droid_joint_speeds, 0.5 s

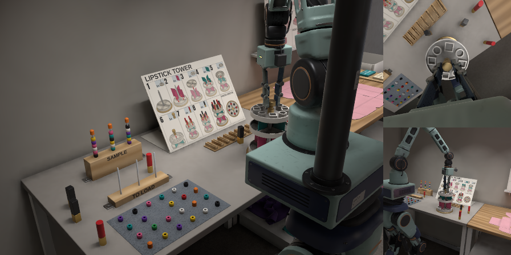R joints 24 20 -15 121 7 41 -21, 343 -245 949, -2 0 -100, -39 -92 0, 28. Torso joints 372. Base. Camera -368 711 1408, 69 -58 -43, -65 -76 -3

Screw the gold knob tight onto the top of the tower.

[-0.19, 0.02, -0.22, 0.00, 0.13, 0.01, 0.98, 1.00, 0.000, 0.000, 0.000, 0.000]
